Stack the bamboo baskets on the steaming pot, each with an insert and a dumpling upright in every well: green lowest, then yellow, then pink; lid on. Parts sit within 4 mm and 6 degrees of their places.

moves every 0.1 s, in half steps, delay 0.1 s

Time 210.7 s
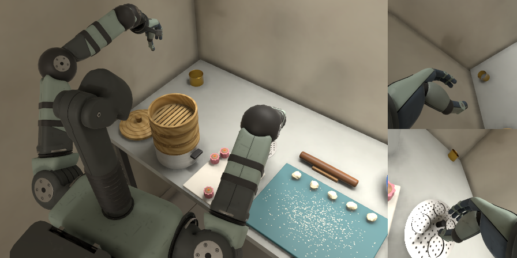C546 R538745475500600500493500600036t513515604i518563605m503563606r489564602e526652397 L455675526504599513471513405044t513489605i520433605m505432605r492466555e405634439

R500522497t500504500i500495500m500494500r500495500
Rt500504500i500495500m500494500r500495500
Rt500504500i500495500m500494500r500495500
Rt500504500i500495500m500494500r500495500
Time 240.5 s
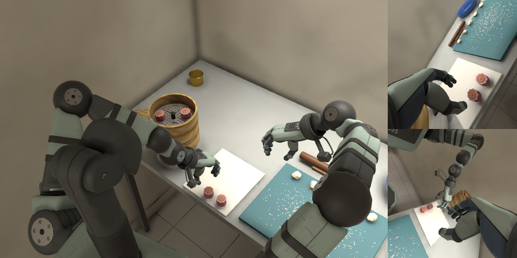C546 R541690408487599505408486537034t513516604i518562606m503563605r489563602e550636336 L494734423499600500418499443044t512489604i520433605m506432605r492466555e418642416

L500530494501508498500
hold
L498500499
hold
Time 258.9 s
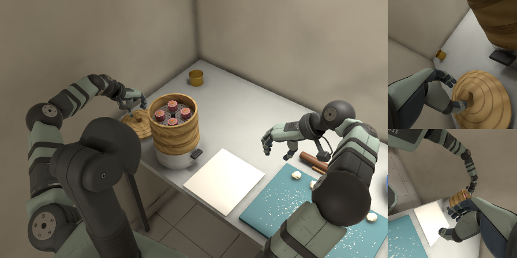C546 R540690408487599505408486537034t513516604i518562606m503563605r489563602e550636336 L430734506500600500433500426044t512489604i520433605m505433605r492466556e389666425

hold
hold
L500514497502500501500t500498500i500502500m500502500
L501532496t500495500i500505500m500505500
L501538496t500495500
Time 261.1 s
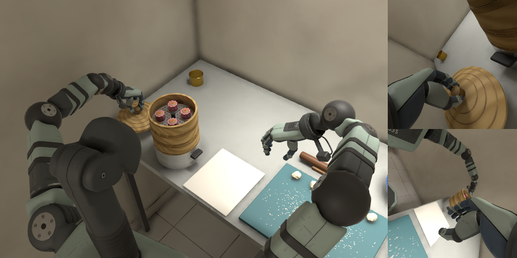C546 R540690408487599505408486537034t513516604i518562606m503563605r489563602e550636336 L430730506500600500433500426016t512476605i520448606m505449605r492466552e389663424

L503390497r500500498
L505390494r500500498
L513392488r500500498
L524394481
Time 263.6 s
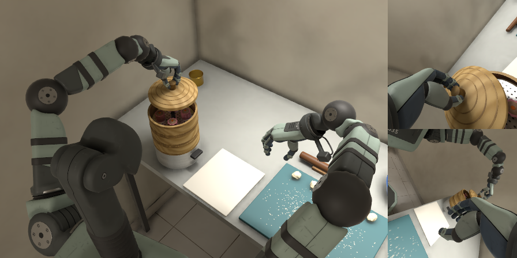C546 R541690408487599505408486537034t513516604i518562606m503563605r489563602e550636336 L469685479500600500433500426015t513476604i520448605m505449605r491464547e404636411

L491504458498500499500e472502499
L495512472498500499500
L498522487
L500524497
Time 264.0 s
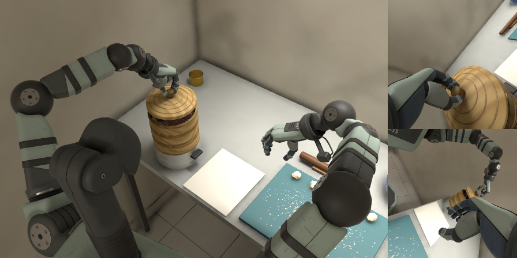C546 R540690408487599505408486537034t513516604i518562606m503563605r489563602e550635336 L468686471501600500433501426015t513476604i520448605m505449605r491464547e397636410

L500522497
L497518497
L497514497
L496508499
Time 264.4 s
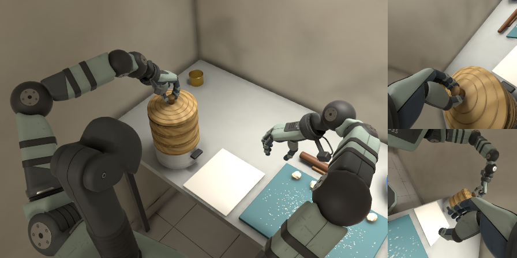C546 R541690408487599505408486537034t513516604i518562606m503563605r489563602e550635336 L468691471502600499433501426015t513477604i520448605m505449605r491464547e395638412

hold
hold
L497506500
hold
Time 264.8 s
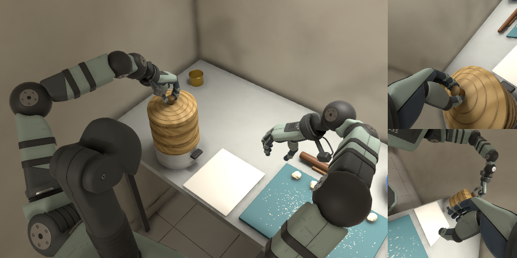C546 R541690408487599505408486537034t513516604i518562606m503563605r489563602e550636336 L468692471502600500433501426015t513477604i520449605m505450605r491464547e395638412

hold
L497494500
L497482500
L498474499
L500476497
L498484496
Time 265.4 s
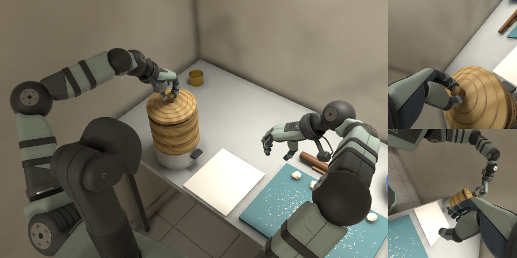C546 R541690408487599505408486537034t513516604i518562606m503563605r489563602e550636336 L468689471501600499433500426015t513477604i520449605m505449605r491464547e396637411

hold
hold
hold
hold
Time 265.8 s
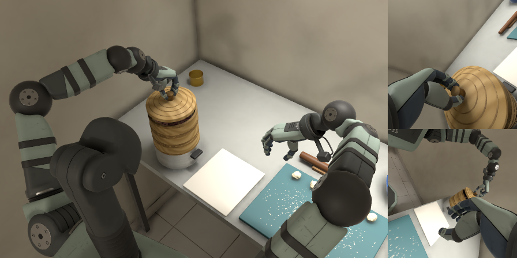C546 R540690408487599505408486537034t513516604i518562606m503563605r489563602e550635336 L468687471501600499433500426015t513477604i520449605m505449605r491464547e396636410

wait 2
L501506496497500500500
L504514495496500502500
L503516497497500500500
L500514497
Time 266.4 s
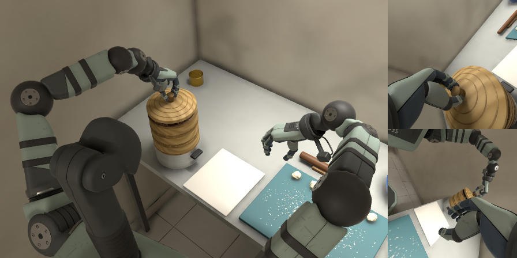C546 R540690408487599505408486537034t513516604i518562606m503563605r489563602e550635336 L468689471501600497433499426015t513477604i520449605m505449605r491464547e397637411

L497512497
L496510499
L497506497
Li499506498
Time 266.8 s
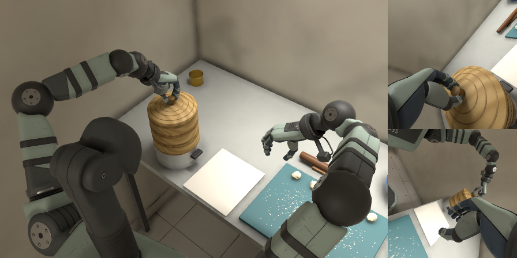C546 R540690408487599505408486537034t513516604i518562606m503563605r489563602e550635336 L468692471501600497433499426015t513477604i520449605m505449605r491464547e396638412

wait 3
Lt500493498i499503499m500502499
L498500499t499500500i500501500m500501500
Lt500501500i500499500m500499500
hold
L498498499t500501500i500499500m500499500
Li500498500m500498500
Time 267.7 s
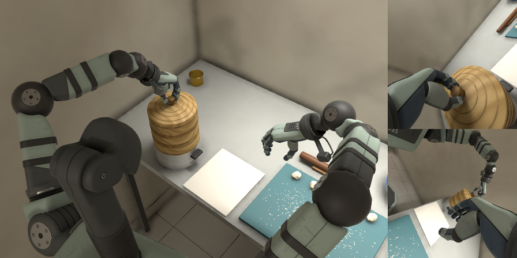C546 R541690408487599505408486537034t513516604i518562606m503563605r489563602e550636336 L468692471501600497433499426019t513479605i520447605m505448605r491464547e396638412

Lt500505500i500495500m500494500
L500498497t500507500i500491500m500490500r500501504
Lt500510500i500489500m500488500r500502505
L500496497t500510500i500488500m500488500r501502506
L500482497t500509500i500490500m500490500r500501505
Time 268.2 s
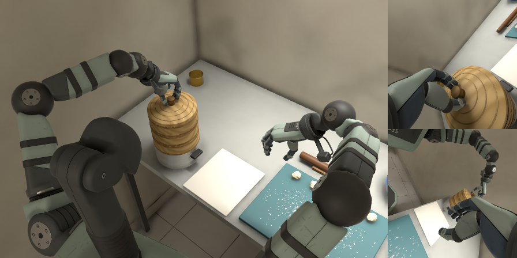C546 R541690408487599505408486537034t513516604i518562606m503563605r489563602e550635336 L468692471501600497433499426034t513485605i520438605m505439605r491465550e396638412

L498466496t500505500
L489462485
L479464472
L465466452
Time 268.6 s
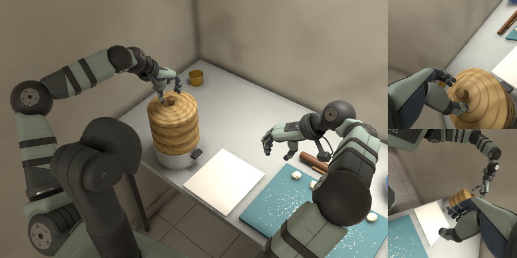C546 R541690408487599505408486537034t513516604i518562606m503563605r489563602e550635336 L468687470501600497433499426052t512493605i520429605m505429605r491467555e396636410

L452466436
L448470429
L449476430e441504470
L460488442e452514485
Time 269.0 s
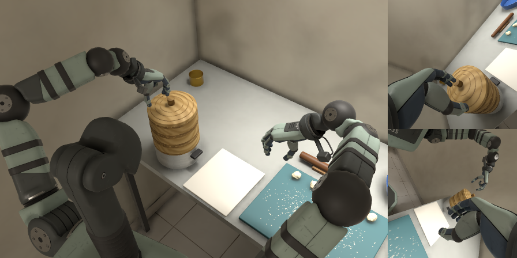C546 R540690408487599505408486537034t513516604i518562606m503563605r489563602e550635336 L459680458501600497433499426052t512493605i520429605m505429605r491466555e384633402

L471498460e467518498
L486502480e486512504
L495500493
hold
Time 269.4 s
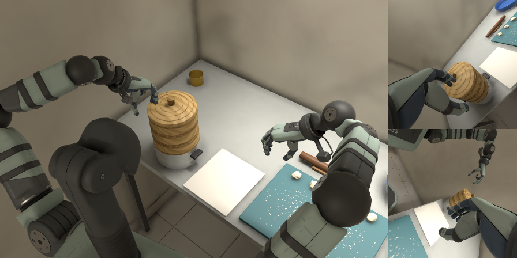C546 R540690408487599505408486537034t513516604i518562606m503563605r489563602e551636336 L452679449502600497433499426052t512493605i520429605m505429605r491466555e376636400

hold
hold
hold
hold
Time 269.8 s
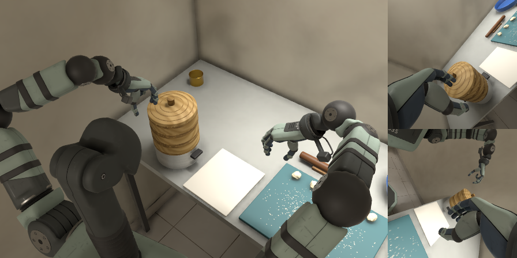C546 R540690408487599505408486537034t513516604i518562606m503563605r489563602e551636336 L452679449501600497433499426052t512493605i520429605m505429605r491466555e376636400

hold
hold
hold
hold
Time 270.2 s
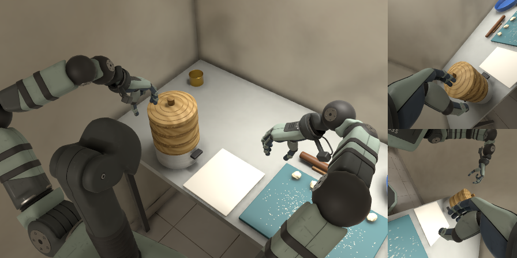C546 R540690408487599505408486537034t513516604i518562606m503563605r489563602e551636336 L452679449501600497433499426052t512493605i520429605m505429605r491466555e376636400

done
